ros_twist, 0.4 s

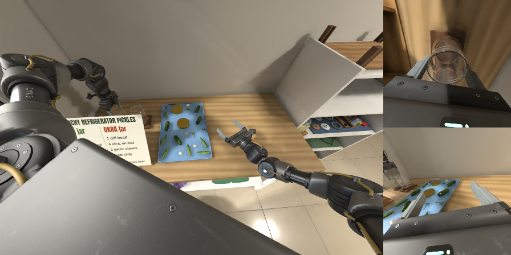R 598 42 141, 53 85 -6, 85 -53 0, 110. L 420 708 126, 0 0 -100, 93 37 0, 82. Base. Head 26 53. Camera 116 32 720, 54 26 -80, 43 -90 0

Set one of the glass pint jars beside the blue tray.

right_twist: {linear: {x: 0.000, y: 0.000, z: 0.000}, angular: {x: 0.00, y: 0.00, z: 0.00}}
right_gripper: {position: 0.110}
left_twist: {linear: {x: 0.001, y: 0.002, z: 0.089}, angular: {x: 0.00, y: 0.00, z: 0.00}}
left_gripper: {position: 0.070}
cmd_vel: {linear: {x: 0.000, y: 0.000}, angular: {z: 0.000}}
head: {pan: 0.00, tilt: 0.00}
